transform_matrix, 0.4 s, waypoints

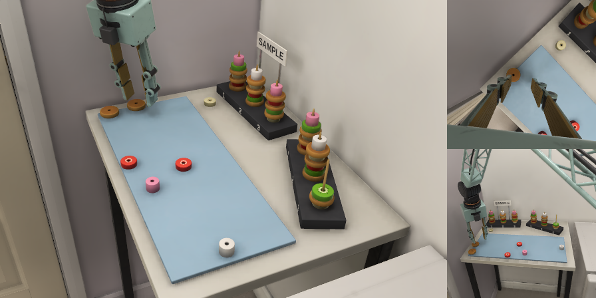R 736 -626 71, 8 -14 -99, -80 -60 2, 59. Camera -300 -356 659, 73 -36 -58, -42 -91 2
matrix: 0.595 -0.800 0.082 0.736 -0.788 -0.600 -0.136 -0.626 0.158 0.016 -0.987 0.071; gripper: 0.059

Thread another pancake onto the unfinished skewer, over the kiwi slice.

matrix: 0.607 -0.787 0.107 0.763 -0.776 -0.616 -0.136 -0.617 0.173 -0.001 -0.985 0.070
